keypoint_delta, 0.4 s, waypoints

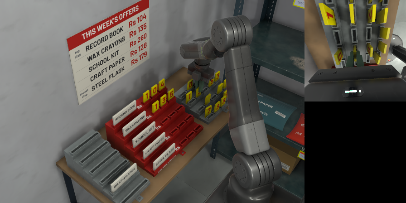R 212 1031 1243, 0 100 0, 77 0 -64, 7. Base. Camera 1129, 0 67 75, 100 0 0

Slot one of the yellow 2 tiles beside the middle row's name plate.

R490439487505501496495501504 B500500500
